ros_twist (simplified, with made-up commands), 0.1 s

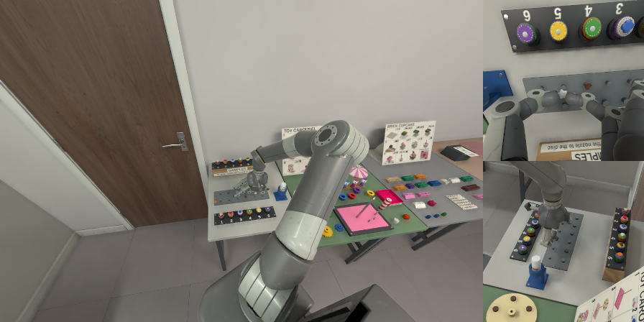R 471 -281 57, 2 3 -100, 52 85 3, 9, tips 0 -19 158, 30 119 162, 0 13 160, -30 117 163. Camera 11 111 825, 64 -41 -66, -54 -84 0

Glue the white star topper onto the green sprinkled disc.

twist: {linear: {x: -0.125, y: 0.166, z: -0.003}, angular: {x: -0.08, y: 0.12, z: 0.22}}
gripper: {position: 0.006}
thumb: {thumb_x: 0.000, thumb_y: 0.000, thumb_z: 0.000}
index: {index_x: 0.000, index_y: -0.020, index_z: 0.007}
middle: {middle_x: 0.000, middle_y: 0.000, middle_z: 0.000}
ring: {ring_x: 0.000, ring_y: -0.016, ring_z: 0.008}
